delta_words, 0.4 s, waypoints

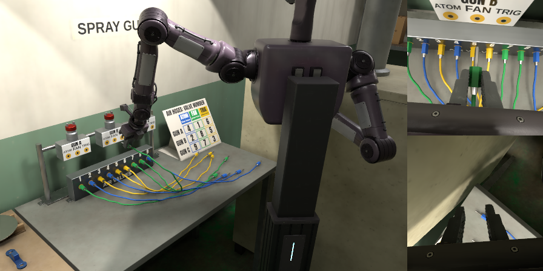R 484 632 1497, -9 89 44, -5 44 -90, 28. L -304 619 1315, -38 86 33, 66 0 75, 16. Base. Camera 846, 1 40 92, 100 -3 0

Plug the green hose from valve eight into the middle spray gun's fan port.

R right 0 L left 6 down 1 away 5 tipright 1 close 16 B500500500
